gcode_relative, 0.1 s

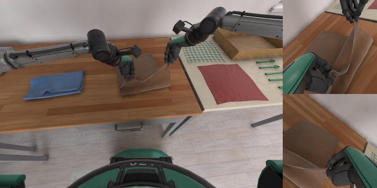R 544 -135 930, -19 15 -97, 93 34 -13, 0, tips 15 48 121, 20 60 126, 4 51 122, -13 52 122, -27 54 109. L 472 53 898, -17 -13 -98, -95 26 14, 0, tips 14 -42 123, 21 -58 125, 3 -57 125, -13 -53 122, -27 -55 110. Base. Head 0 49. Camera 137 0 1268, 55 0 -84, 0 -100 0

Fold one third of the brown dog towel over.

T1 G91 G1 X6.5 Y1.3 Z-3.9
T2 G91 G1 X4.8 Y0.6 Z-2.2 A-0.5 B1.0 C1.5 S0.0
